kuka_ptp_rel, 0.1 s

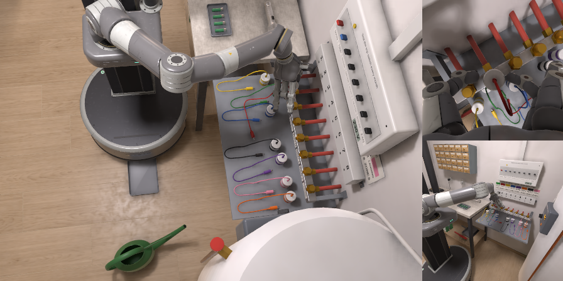R joints -31 72 77 89 105 -79 -2, 296 690 137, 27 37 -89, 84 -53 3, 54, tips 0 -39 162, 30 118 163, 0 38 164, -30 118 163. Torso joints 736. Base. Camera 955 190 1597, -30 9 -95, 11 99 6

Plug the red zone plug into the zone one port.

PTP_REL {A1 0.06, A2 -0.10, A3 0.03, A4 0.09, A5 0.09, A6 -0.03, A7 0.02}
GRIP(51.2)
SET_thumb({thumb_x 0.0, thumb_y 2.2, thumb_z -1.7})
SET_index({index_x 0.0, index_y 1.9, index_z -1.7})
SET_middle({middle_x 0.0, middle_y -2.9, middle_z -1.9})
SET_ring({ring_x 0.0, ring_y 1.9, ring_z -1.7})
